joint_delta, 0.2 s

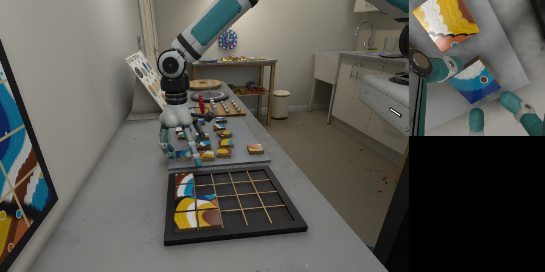R joints -11 51 80 0 50 -12, 681 120 35, 0 0 -100, 92 40 -1, 56, tips 0 -36 147, 113 -37 129, 21 29 146, -21 29 147, -113 -37 129. Torso joints 710. Camera 451 714 364, 23 -88 -41, -97 -24 -4

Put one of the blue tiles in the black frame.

R500508500500492500501t500500500i500500500m500500500r500500500l500500500
